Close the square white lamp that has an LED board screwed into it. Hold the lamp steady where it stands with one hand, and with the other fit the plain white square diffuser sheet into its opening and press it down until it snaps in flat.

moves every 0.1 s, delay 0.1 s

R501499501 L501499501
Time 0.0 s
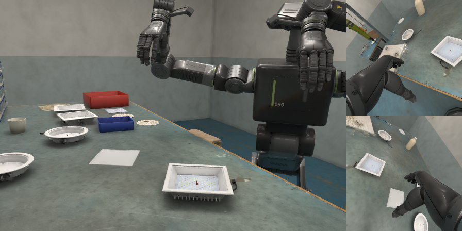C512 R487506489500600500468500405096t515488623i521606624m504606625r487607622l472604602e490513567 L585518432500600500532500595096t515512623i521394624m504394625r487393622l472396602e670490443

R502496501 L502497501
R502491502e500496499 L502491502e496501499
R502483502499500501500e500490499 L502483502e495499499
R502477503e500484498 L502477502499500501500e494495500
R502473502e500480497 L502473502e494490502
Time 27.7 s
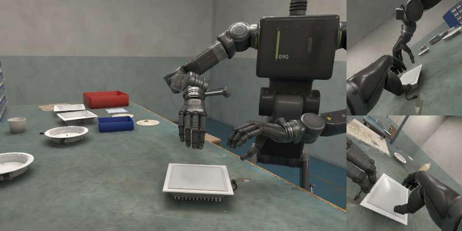C512 R519557437497594465492465407068t516503624i521586626m504586625r488586622l472589609e504525553 L554561443429569486568572512062t515491625i521414626m504414626r488415622l472411609e680535464

R502488513t499486499i500518499m500518500r500519500l500514494 L528474506t500519499i500484499m500482499r500481500l500487494
R501494506t498487499i500513499m500515500r500512500l500510495 L516486503t500515498i500489499m500485499r500488500
Ri500508499r500509500l500507496 Li500491498r500491500l499490495
hold
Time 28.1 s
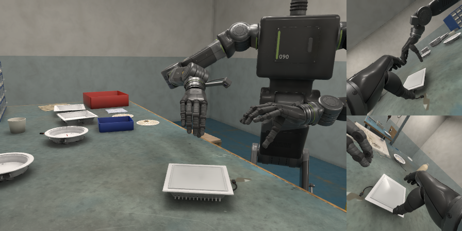C512 R519554441497594465492465407096t515489623i521605625m504604626r488603622l472601604e502523556 L561554444429569486568572512096t515510623i521398625m504396625r487397622l473401605e689531462

Rr500503500
L501498501
hold
hold
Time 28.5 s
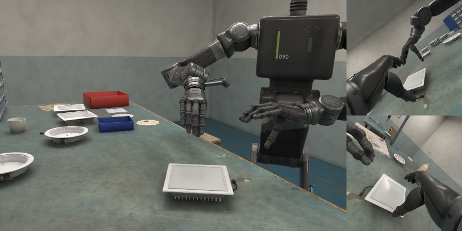C512 R519554441497594465493465407096t515488623i521606624m504606626r488607622l472602603e502523556 L561554444429569487568572512096t515512623i521394624m504394625r487394622l472396602e689531462

hold
hold
hold
hold
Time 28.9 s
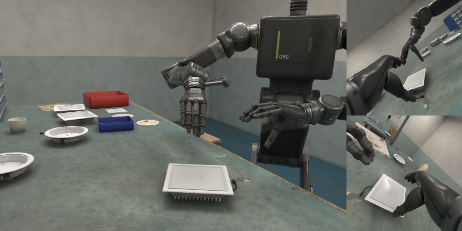C512 R519554441497594465493465407096t515488623i521606624m504606626r488607622l472602603e502523556 L561554444429570487568572512096t515512623i521394624m504394625r487394622l472396602e689531462

hold
hold
hold
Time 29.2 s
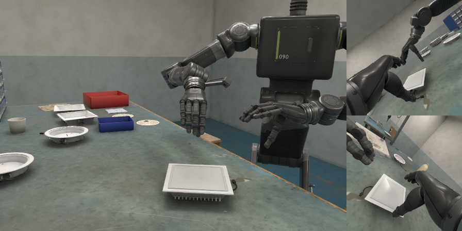C512 R519554441497594465493465407096t515488623i521606624m504606626r488607622l472602603e502523556 L561554444429569487568572512096t515512623i521394624m504394625r487394622l472396602e689531462

hold
hold
hold
hold
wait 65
done
